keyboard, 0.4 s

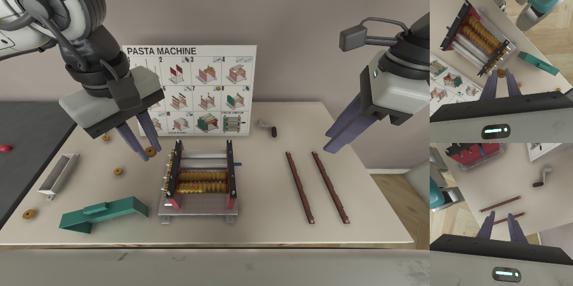R 269 276 216, 1 100 0, 47 -1 88, 37. L -151 292 199, -1 100 -1, -65 -1 -76, 24. Base. Head 0 53. Camera 494, 0 80 60, 100 0 0

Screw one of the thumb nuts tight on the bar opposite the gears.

L> d86 r5 w37 q12 x24
